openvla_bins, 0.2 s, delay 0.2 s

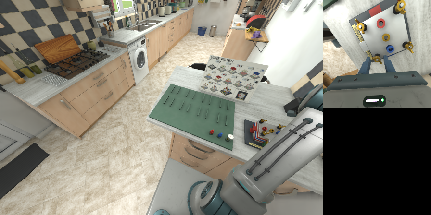R 676 172 583, -1 65 76, 70 -54 47, 38. Base. Camera 669, 0 -65 -76

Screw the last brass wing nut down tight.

128 128 128 128 128 128 15 128 128 128
